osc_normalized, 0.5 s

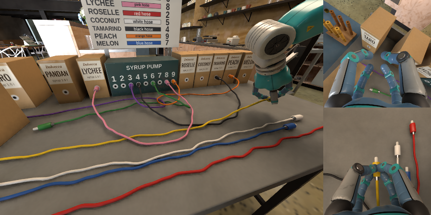R 311 -528 69, -10 -63 -77, -61 65 -45, 8, tips 0 -5 120, 6 0 121, 0 16 122, -18 0 122. L 627 225 236, 73 17 -66, 67 -38 64, 25, tips 0 19 123, 19 0 123, 0 -19 123, -20 0 124. Base. Head -26 32. Camera 158 -39 240, 77 -37 -52, -43 -90 0

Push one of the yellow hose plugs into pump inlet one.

[0.279, 0.159, 0.425, -0.031, -0.038, 0.305, 1.00, 0.000, 0.019, -0.015, -0.032, 0.000, -0.035, 0.000, -0.032, -0.026, 0.033, 0.000, -0.030, 0.000, 0.000, 0.000, 0.000, 0.000, 0.000, 0.60, 0.000, 0.000, 0.000, 0.000, 0.000, 0.000, 0.000, 0.000, 0.000, 0.000, 0.000, 0.000, 0.000, 0.000, 0.000, 0.000, 0.000]
